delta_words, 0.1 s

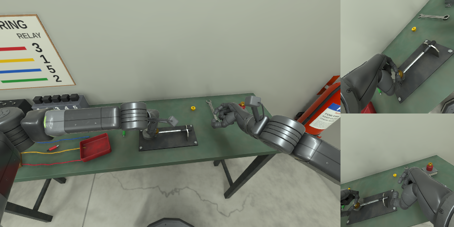R 152 398 360, -71 64 28, 37 0 93, 15, tips 17 26 106, 17 68 108, 6 44 74, -10 40 66, -22 39 60. L -65 481 364, 1 100 0, -13 0 -99, 2, tips 18 -35 106, 18 -58 108, 7 -45 63, -10 -43 56, -22 -42 51. Head 2 45. Camera 1405, 0 72 69, 100 0 0

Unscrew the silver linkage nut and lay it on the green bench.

R right 0 tipaway 0t500500500i500500500m500500499r500500500l500500500 L right 1 near 1 ccw 23 tipleft 1 close 1t502487493i503513492m500500500r500500500l501500500 E500500
